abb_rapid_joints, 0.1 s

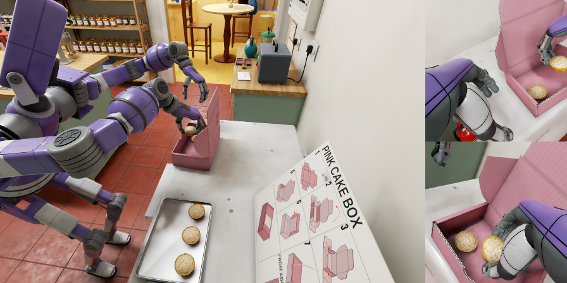R joints 135 5 -87 82 71 -71 61, 568 154 103, -3 8 -100, 92 39 0, 42, tips 15 18 124, 21 75 125, 4 75 125, -13 69 121. L joints 111 73 -52 90 102 -76 8, 542 344 141, -9 -33 -94, -97 26 0, 64, tips 15 -7 125, 21 -86 125, 4 -86 125, -13 -86 122. Torso joints 296. Base. Camera 751 -503 593, -11 77 -63, 99 14 0
T_ROB_R: MoveAbsJ [134.8,4.8,-87.5,82.3,70.6,-70.7,60.8], vmax, fine, tool0;
T_ROB_R: g_MoveTo 42.1;
T_ROB_R: Set_thumb [14.9,17.8,124.1];
T_ROB_R: Set_index [21.2,74.7,125.0];
T_ROB_R: Set_middle [3.9,75.1,125.2];
T_ROB_R: Set_ring [-12.7,69.4,121.5];
T_ROB_L: MoveAbsJ [110.8,73.4,-52.2,89.9,102.4,-76.5,7.8], vmax, fine, tool0;
T_ROB_L: g_MoveTo 63.7;
T_ROB_L: Set_thumb [15.0,-7.4,124.5];
T_ROB_L: Set_index [21.1,-86.2,125.3];
T_ROB_L: Set_middle [4.1,-86.0,124.9];
T_ROB_L: Set_ring [-12.6,-86.3,121.8];
Set_torso [295.7];
Set_base [0.0,0.0,0.0];

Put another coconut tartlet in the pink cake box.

T_ROB_R: MoveAbsJ [133.2,4.8,-88.2,81.8,69.3,-69.5,60.8], vmax, fine, tool0;
T_ROB_R: g_MoveTo 27.7;
T_ROB_R: Set_thumb [15.1,20.9,124.1];
T_ROB_R: Set_index [21.1,72.7,124.6];
T_ROB_R: Set_middle [3.9,74.0,124.5];
T_ROB_R: Set_ring [-12.7,69.5,121.5];
T_ROB_L: MoveAbsJ [110.8,73.4,-52.2,89.9,102.3,-76.5,7.8], vmax, fine, tool0;
T_ROB_L: Set_thumb [15.3,-7.1,124.4];
T_ROB_L: Set_index [21.1,-85.8,125.3];
T_ROB_L: Set_middle [4.1,-85.2,125.0];
T_ROB_L: Set_ring [-12.6,-86.2,121.7];
Set_base [0.0,0.1,0.0];
